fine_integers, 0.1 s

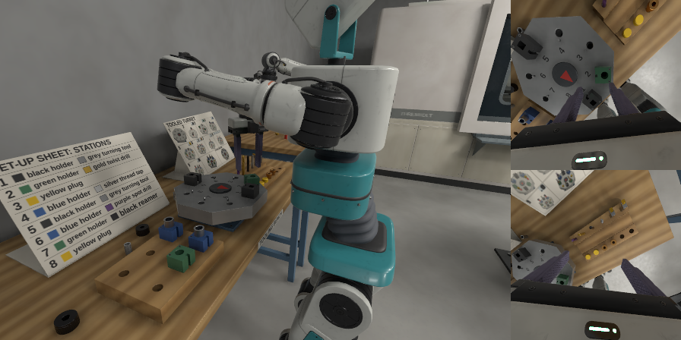R 402 -340 267, 6 5 -100, -62 -78 -8, 128. L 340 -70 173, 0 -1 -100, -60 -80 1, 64. Base. Camera -45 691 472, 40 -85 -35, -90 -43 2
40213,-33973,26734,-29009,10150,-643,12800,34026,-7036,17320,29715,-9973,36,6381,0,0,0

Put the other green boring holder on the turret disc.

40229,-33925,26762,-29024,10152,-646,12800,33879,-1436,17320,30189,-8544,-87,6384,1,1,-4
